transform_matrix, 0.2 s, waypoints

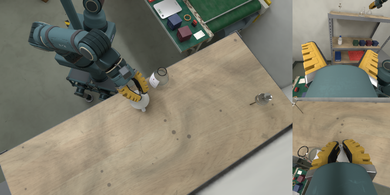R 517 -454 1641, 76 -35 -54, -41 -91 0, 8. L 347 285 1533, 64 -76 -7, -77 -64 -8, 87. Camera 554 -641 2238, -2 29 -96, 97 26 6
right matrix: 0.497 -0.413 0.763 0.517 -0.222 -0.911 -0.349 -0.454 0.839 0.004 -0.544 1.641; gripper: 0.008
left matrix: -0.013 -0.768 0.640 0.347 -0.101 -0.636 -0.765 0.285 0.995 -0.075 -0.069 1.533; gripper: 0.087

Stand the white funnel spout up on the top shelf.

right matrix: 0.486 -0.396 0.779 0.517 -0.209 -0.918 -0.336 -0.454 0.848 0.001 -0.529 1.619
left matrix: -0.013 -0.768 0.641 0.348 -0.102 -0.636 -0.765 0.285 0.995 -0.075 -0.070 1.532
